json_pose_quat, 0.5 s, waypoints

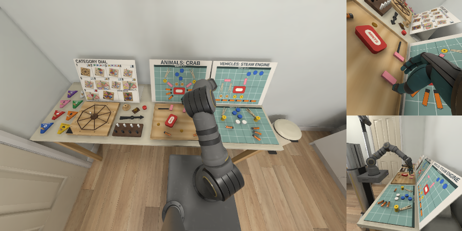R 525 85 77, 0 -1 -100, 30 95 -1, 38, tips 12 14 105, 17 64 106, 3 65 106. Base. Camera 11 162 700, 56 2 -83, 4 -100 0
{"arm": {"position": [0.525, 0.085, 0.077], "rotation": [0.001, -0.154, -0.988, 0.003], "gripper": 0.038, "thumb": [0.012, 0.014, 0.105], "index": [0.017, 0.064, 0.106], "middle": [0.003, 0.065, 0.106]}, "base": [0.000, 0.000, 0.000]}

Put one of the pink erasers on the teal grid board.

{"arm": {"position": [0.527, 0.098, 0.065], "rotation": [0.000, -0.140, -0.990, 0.000], "index": [0.017, 0.063, 0.106]}}
